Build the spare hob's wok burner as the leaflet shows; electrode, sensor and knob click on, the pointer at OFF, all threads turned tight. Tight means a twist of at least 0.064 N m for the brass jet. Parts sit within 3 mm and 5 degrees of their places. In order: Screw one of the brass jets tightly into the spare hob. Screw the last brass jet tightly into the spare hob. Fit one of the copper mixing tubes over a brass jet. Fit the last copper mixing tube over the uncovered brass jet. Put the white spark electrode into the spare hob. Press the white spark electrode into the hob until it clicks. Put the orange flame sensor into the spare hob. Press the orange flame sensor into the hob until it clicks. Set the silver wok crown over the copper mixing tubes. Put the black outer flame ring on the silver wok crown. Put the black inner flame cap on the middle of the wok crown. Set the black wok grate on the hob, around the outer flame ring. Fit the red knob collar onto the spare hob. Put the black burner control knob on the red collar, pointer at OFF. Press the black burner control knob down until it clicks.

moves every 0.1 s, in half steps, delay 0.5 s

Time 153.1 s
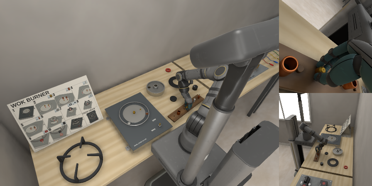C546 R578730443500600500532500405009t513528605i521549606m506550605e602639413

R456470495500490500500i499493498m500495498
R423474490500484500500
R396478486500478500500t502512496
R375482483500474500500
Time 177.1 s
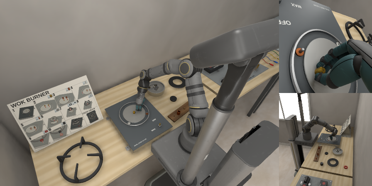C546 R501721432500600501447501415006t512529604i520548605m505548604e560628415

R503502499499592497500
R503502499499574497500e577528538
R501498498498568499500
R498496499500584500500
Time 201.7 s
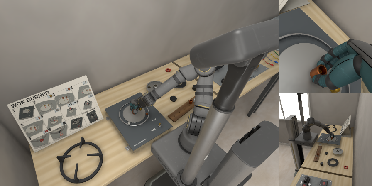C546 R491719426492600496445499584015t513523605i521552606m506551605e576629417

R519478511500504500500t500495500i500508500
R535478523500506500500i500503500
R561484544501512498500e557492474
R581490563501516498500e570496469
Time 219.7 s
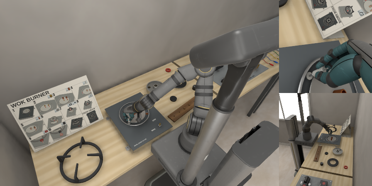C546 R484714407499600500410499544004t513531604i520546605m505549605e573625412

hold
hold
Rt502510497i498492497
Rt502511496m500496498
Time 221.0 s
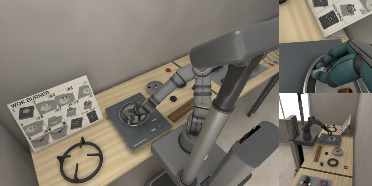C546 R484718407496600502410496544004t513531604i520547605m505549604e572627414

R507454499498500499500m500505501e526480473
R515462496497500496500i499504500e531484477
R521478492496500494500t500498500i499501500e526490481
R519494493496500494500e516496490
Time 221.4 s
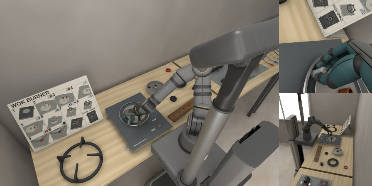C546 R484718406497600502410496544009t513529604i521549605m505551604e572626414

R512504497
R506514501
R504524502
R502530501
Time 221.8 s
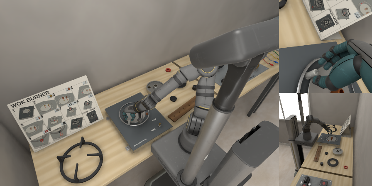C546 R485711406497600502411497545023t512522605i521558605m505558605e576623410

R500532500
R500526500
R501526503
Rm501501500
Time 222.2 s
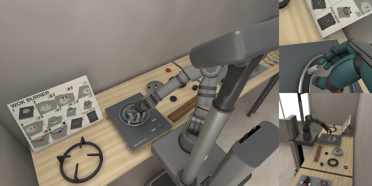C546 R487711405500600500410500545024t512521604i520558605m505558605e578623409

R504520502m501502501
R504508502i500503502
R504494500i500504503m501504502
R504480502
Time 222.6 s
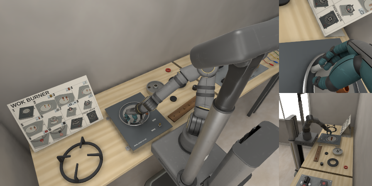C546 R487715405499600501410499544023t512521604i520556604m505557605e575623410

R502472501i500504502m501503501
R501472503m501500500
R502484501i500499499m500499499
Ri500498499
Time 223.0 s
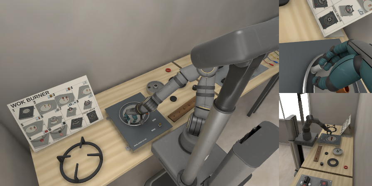C546 R487715405498600501410498544022t512521604i520556604m505556604e575623410

Ri500498499
hold
hold
R501498503t500498500i500501500m500501500
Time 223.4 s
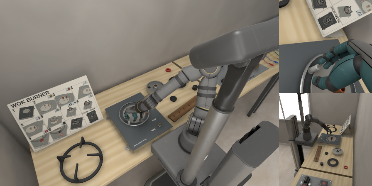C546 R487712405500600500411499545026t512521604i520560607m506559606e577622407

R502498505500502500500
R509496522500508500500
R522498542500518500500
R541500572500532500500
R560502597500542500500
R579502614500548500500
R594504619500550500500
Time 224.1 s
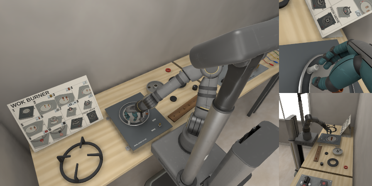C546 R488711405500600500411500545026t512520604i520558606m506559605e578621407

R605504616500548500500e565508475
R614504609500548500500e565510471
R620504601501546498500e564510464
R629504592501544498500e558508457
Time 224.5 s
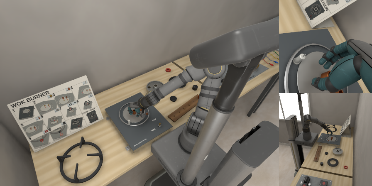C546 R493711415500600500418500558027t512519604i520559606m506559605e582621405

R634504581501542498500e557508449
R641504571500542500500
R645504559501544498500
R650504548501546498500
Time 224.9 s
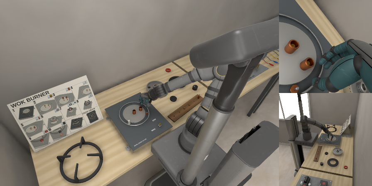C546 R510711435499600500438500578027t512519604i520559606m506559605e593623401

R653504537501548498500
R655504527500550500500e532506433
R656504516500552500500e527506433
R655504509498556499500e520504439
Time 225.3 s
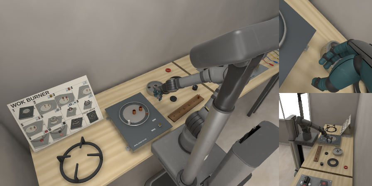C546 R532712449500600500459500591027t512519604i520559606m506559605e604624393

R653506513499558497500e511502454
R649506522499558497500e507504475
R639506534501554498500e506506496
R622504542501548498500e508510515
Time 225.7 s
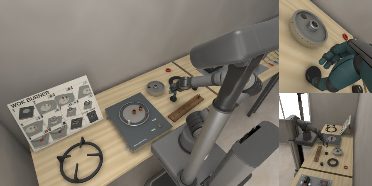C546 R558713457500600500486500599027t512519604i520559606m506559605e610625382

R594502540500538500500e509510522
R564502533498526499500e508510521
R535502519500514500500e505506513
R514500509501506498500e501502507
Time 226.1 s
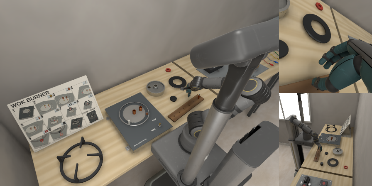C546 R584714459500600500519500598027t512519604i520559606m506559605e613626374

R503498504501502498500e499500502
hold
hold
hold
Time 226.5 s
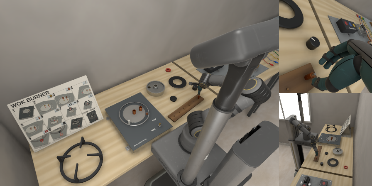C546 R602714465499600500542501591027t512519604i520559606m506559605e614628376

R497510501
R496524498
R496538498
R498548499
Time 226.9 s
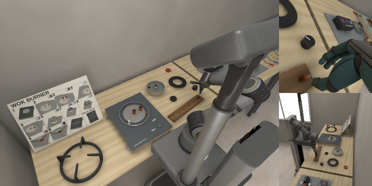C546 R604714466500600500544500590027t512519604i520559606m506559605e615628377

R497550501
R500548500e521530521
R500538500e519526516
R500526500e515520511
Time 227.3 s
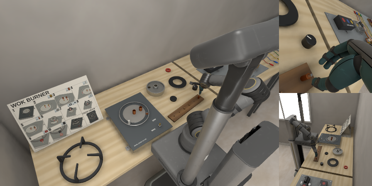C546 R604717466500600500544500590027t512519604i520559606m506559605e615628378

R499514502
hold
hold
hold
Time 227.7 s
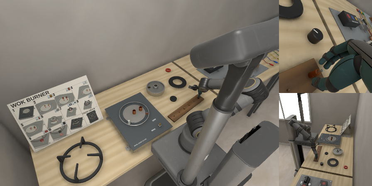C546 R603725466500600500544500590027t512519604i520559606m506559605e618632381

hold
Re483482508
Re465466514
Re450454521
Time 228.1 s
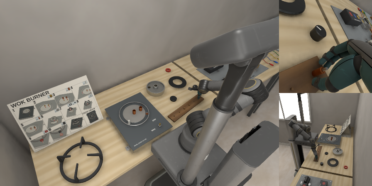C546 R603727466500600500544500590027t512519604i520559606m506559605e620635383

Rt501502500i500497500m500499500e448456522
Rt501505500i500494500m500496500e456464519
Ri500494500
Rt500505500i500494499m500496500e481488507
R498500499500502500500t500504500i500494499m500495500
Rt500504500i500495500
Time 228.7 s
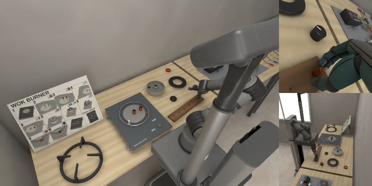C546 R603727466500600500544500590027t512519604i520559606m506559605e615630385

Rt500504500i500496500m500495500
Rt500504500m500495500
Rt500504500i500499500
R499496502t500503499i499498499m499499499
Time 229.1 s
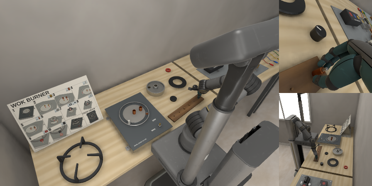C546 R603727466500600500544500590017t513524604i520552605m506555605e609626387

R499494502t500507497i499496498m499498498
R499486502t501511496i499494498m499496498
R498478499500498500500m500496498
R489472490500488500500t501509497
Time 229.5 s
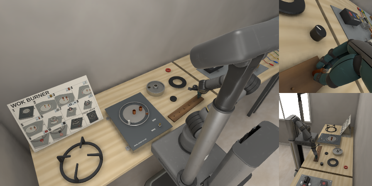C546 R603727466500600500545500589008t513528605i520548605m506550605e609625387

R477470478500476500500m500495498
R455474463500456500500
R438480453500434500500
R421486447500414500500t500509497i499495498
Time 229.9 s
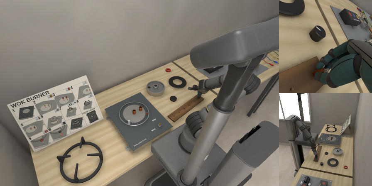C546 R603726466500600500545500589005t513530604i520546605m505549605e608625387

R413488450500402500500t500511496i498494498m500494497
R402490454498394499500t501512496m500493497
R396490458498390499500t501513495i498493497e470486499
R385490457497390501500e473488510
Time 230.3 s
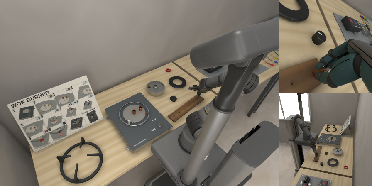C546 R600722463500600500534500594004t513531604i520546605m505549605e602619382

R379488456499394502500e480492515
R374488454499398502500e485496517
R370490452499404502500
R370490448499410502500
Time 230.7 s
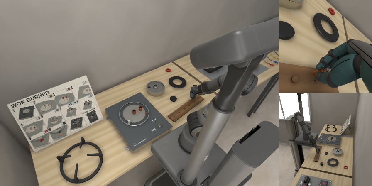C546 R586719455501600501482499598004t513531604i520546605m506549605e596615376

R372490444499414502500
R375490437499416502500
R379490434500418500500
R379490438500416500500
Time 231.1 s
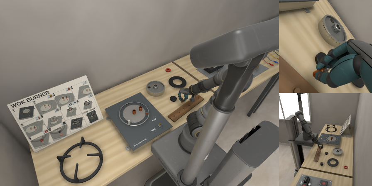C546 R567718447501600500428500569003t513531604i519545605m506549605e591613378

R377490446499414502500
R378490463497414501500
R388492476497420501500
R408494488500436500500
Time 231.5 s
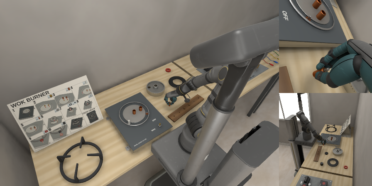C546 R545716437500600500403500525003t513531604i519545605m506549605e589613382

R432496494500454500500i499494498m499492496
R460498496500472500500
hold
Rt501510497i499495498m499493497
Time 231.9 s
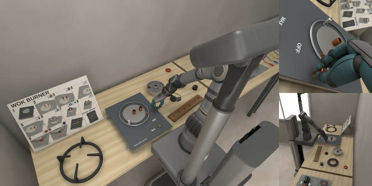C546 R525714428500600500403500476003t513531604i519545605m506549605e586615392

R499498502
hold
Rt501511496
hold
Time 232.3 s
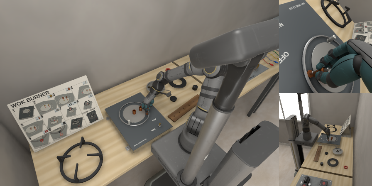C546 R512714426501600500415501447003t513531604i520545605m505549605e581620404

R503500499499500502500
R504504497498500504500
R506508496497500505500
R506512496
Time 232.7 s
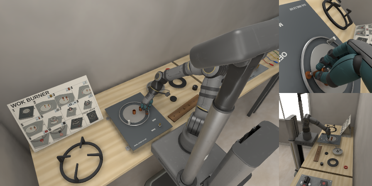C546 R511714426501600500417501445003t513531604i520545605m504549605e581620405

R504518497498500504500
R503522499
R500520500
R500512500
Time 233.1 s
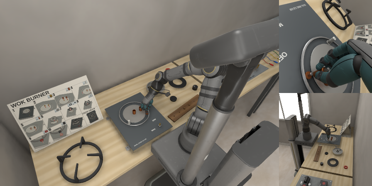C546 R511714426500600500417500445003t513531604i520545605m504549605e581621405

R500506500
Rm500492496
hold
hold
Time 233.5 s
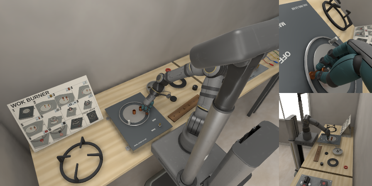C546 R512717425497600499417497445003t513532604i520545605m504549605e583622407

Rt500506498i499497499m500495498
Rt500501500i500499500m500499500
Rt500499500i500501500m500501500
R499498502t500499500i500502500m500502500
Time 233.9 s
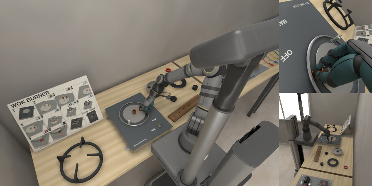C546 R512718425497600498417497445003t513531604i520545605m504549605e583623408

R501488503t500498500i500503500m500502500
R501476503t500498500i500503500m500503500
R504462502t500493500i500510500m500507500
R505454504501500498500m501506500
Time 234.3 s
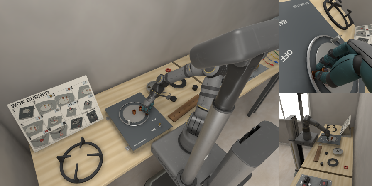C546 R512718425497600498417497445004t513531604i520545605m504549605e583623408

R510464511
R516478517502500496500t500497500
R515494516502500496500i500502500
R510504511
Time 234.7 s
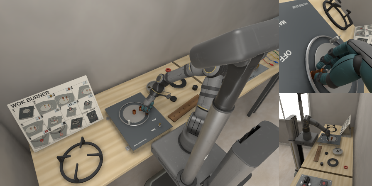C546 R512717425497600499417497445009t513528604i520548605m504552605e583622407

R505516504
R502524501
R500530500
R499530502
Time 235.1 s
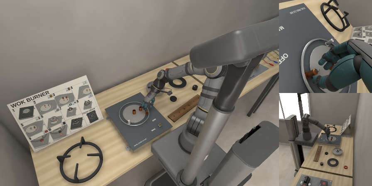C546 R513711427498600499417498445022t513522604i520556605m505558605e583619402

R499526502
R501524503
Ri500500501
R503516504m501504505
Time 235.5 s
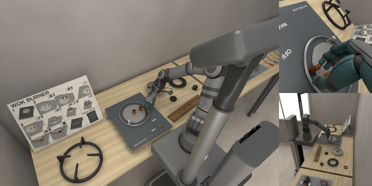C546 R515713428500600500417500445024t513522604i520558605m505558605e583620403

R505502504m501505506
R505486504i499499500m501507507
R505476503
R502470501m500507504
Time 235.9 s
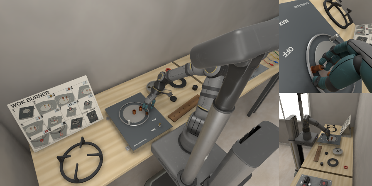C546 R514716428499600500417499445022t513522604i520558605m505555602e583622406

R500474500
Rm500499499
Rm500496498
Rm500496498
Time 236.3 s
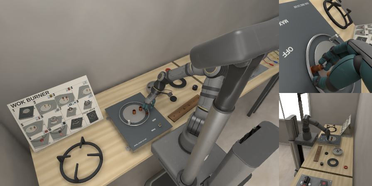C546 R514715428499600500417499445023t513521604i520559606m506555604e583622405

Rm500498498
hold
R500504500
R500508500
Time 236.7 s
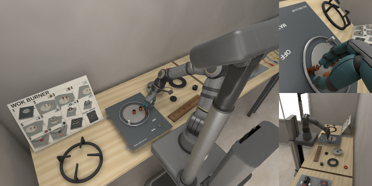C546 R515711428499600500417500445025t513521604i520558606m506561608e583619402

R500516500
R500522500
R500528500
R502530501
R502530501
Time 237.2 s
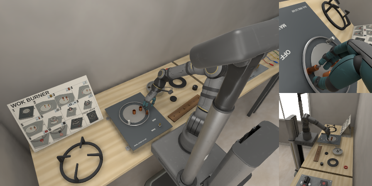C546 R515711428500600500417500445024t513521604i520558606m506558605e583619402

R501526503501500498500m500502502
R503524504i501500500
Rm500504505
R506510505m500506507
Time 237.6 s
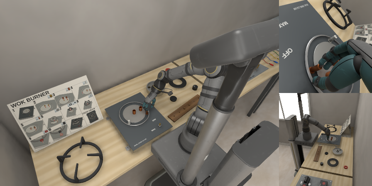C546 R515714428500600500417500445024t513521604i520558606m506557605e583621404

R506494505i500500499m500507508
R506480505m500507508
R504472502m500507507
R500474500m501506504
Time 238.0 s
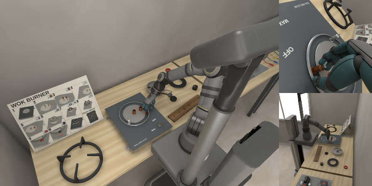C546 R514716427499600500417499445022t513521604i520558606m505554600e583622406

R500480500i500500501m500501500
Rm500496497
Rm500496496
hold
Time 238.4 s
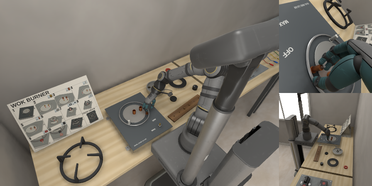C546 R515714428499600500417499445023t513521604i520558605m505557606e583621405

hold
R500506500
R500512500
R500522500
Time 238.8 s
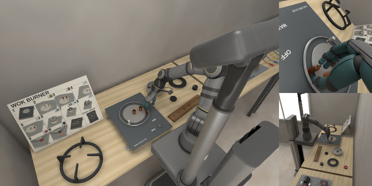C546 R515711428500600500417500445025t513521604i520558606m505560608e583619402

R499528502
R499532502
R499532502
R502528501
R504528502
